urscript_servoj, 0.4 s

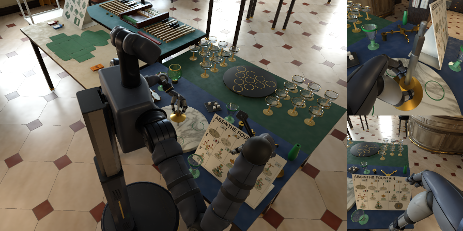R joints 1 68 58 119 107 -106 38, 330 -392 521, -1 50 -87, 100 0 0, 96, tips 15 -12 123, 21 106 124, 4 106 125, -13 107 122, -28 104 102. L joints -13 42 1 111 88 -65 -8, 369 214 142, -31 -60 -74, -89 45 1, 27, tips 15 -25 124, 24 -66 125, 6 -68 125, -10 -43 56, -22 -42 51. Torso joints 779. Base. Camera -144 -769 1193, 31 64 -70, 91 -42 2
servoj([0.0118, 1.1827, 1.0157, 2.0823, 1.8593, -1.8457, 0.6550]) # right
rq_move(0) # right
set_thumb([0.015, -0.012, 0.123]) # right
set_index([0.021, 0.106, 0.124]) # right
set_middle([0.004, 0.106, 0.125]) # right
set_ring([-0.013, 0.107, 0.122]) # right
set_little([-0.028, 0.104, 0.102]) # right
servoj([-0.2223, 0.7278, 0.0115, 1.9312, 1.5288, -1.1403, -0.1418]) # left
rq_move(184) # left
set_thumb([0.015, -0.025, 0.124]) # left
set_index([0.024, -0.066, 0.125]) # left
set_middle([0.006, -0.068, 0.125]) # left
set_ring([-0.010, -0.043, 0.056]) # left
set_little([-0.022, -0.042, 0.051]) # left
set_torso([0.779])
set_base([0.000, 0.000, 0.0000])

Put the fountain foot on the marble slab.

servoj([0.0117, 1.1813, 1.0169, 2.0824, 1.8593, -1.8470, 0.6544]) # right
servoj([-0.2087, 0.6473, -0.0599, 1.7521, 1.5108, -1.0899, -0.3250]) # left
rq_move(223) # left
set_thumb([0.018, -0.050, 0.117]) # left
set_index([0.022, -0.054, 0.121]) # left
set_middle([0.006, -0.055, 0.121]) # left
set_ring([-0.010, -0.043, 0.055]) # left
